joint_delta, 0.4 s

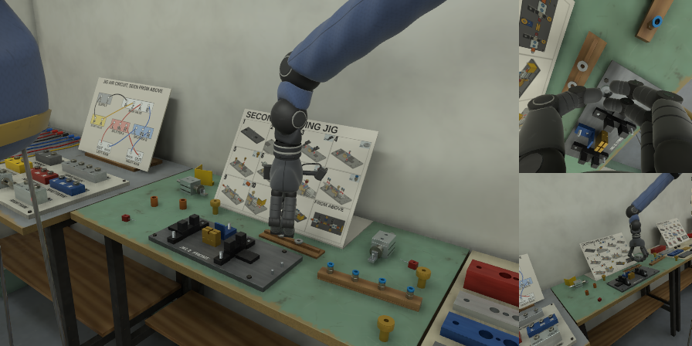R joints 88 64 -125 117 -57 -17 -47, 547 -429 69, 1 -1 -100, -100 -9 -1, 5, tips 0 -17 159, 15 15 160, -15 8 159. Torso joints 885. Base. Camera -317 -604 521, 91 25 -34, 27 -96 2

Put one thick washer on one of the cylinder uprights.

R457457518589479424340495t500504498i500497498m500500500 T499 B500500500
